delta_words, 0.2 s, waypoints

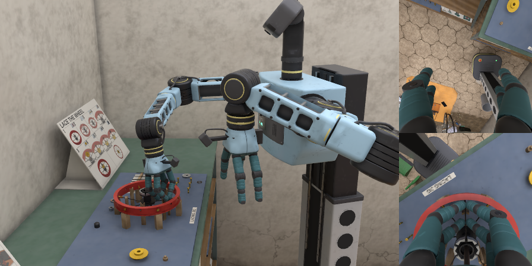R -127 587 1217, 16 98 -12, -59 -1 -81, 0, tips 19 -7 131, 19 8 131, -19 8 131, -19 -8 130. L 82 390 862, 0 100 0, -24 0 97, 112, tips 19 66 131, 19 -66 131, -19 -66 131, -19 66 131. Base. Camera 683, -1 30 95, 100 2 0

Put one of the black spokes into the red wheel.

R right 0 open 11t500492500i500506500m500506500r500494501 L tipaway 0 B500500500
